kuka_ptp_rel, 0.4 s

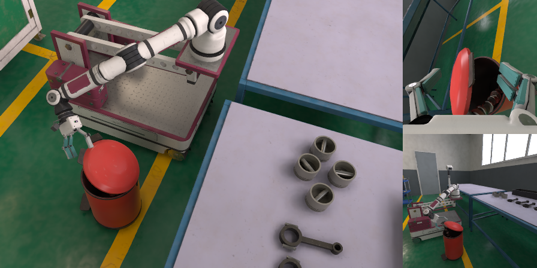R joints 121 95 -41 37 106 90 107, 65 -645 483, 68 -56 -48, -67 -22 -70, 112. Torso joints 124. Camera 698 -1299 1807, -13 57 -81, 94 34 9

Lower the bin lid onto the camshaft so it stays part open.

PTP_REL {A1 4.65, A2 -1.27, A3 -4.09, A4 0.20, A5 0.43, A6 5.87, A7 -0.74}
GRIP(119.2)
